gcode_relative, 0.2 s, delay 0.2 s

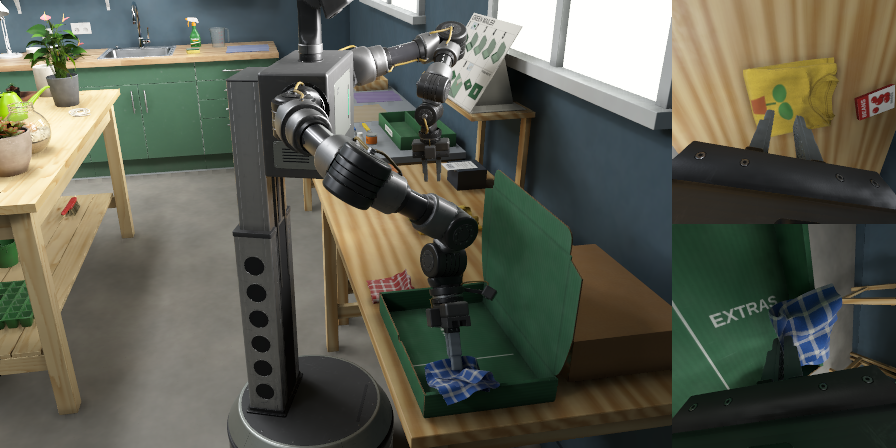R 470 -598 884, 18 -50 -85, 29 -80 53, 3. L 369 243 971, 8 3 -100, 100 0 8, 28. Base. Camera 459 -1657 1658, -19 89 -41, 98 20 -2

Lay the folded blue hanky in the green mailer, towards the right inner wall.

T1 G91 G1 X0.0 Y0.7 Z-0.7 A0.0 B0.0 C0.0 S4.7
